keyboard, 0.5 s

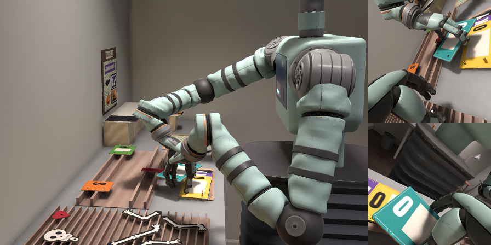R -1 443 1150, 7 100 5, 85 -4 -52, 81, tips 13 -11 103, 17 84 105, 3 85 105. L -2 419 968, -1 100 0, 73 0 -68, 32, tips 13 -17 104, 20 -62 105, 6 -62 105. Base. Camera 505, 1 25 97, 100 -2 0

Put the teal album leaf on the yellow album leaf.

R> d35 f14 w8 i1 q21 x13
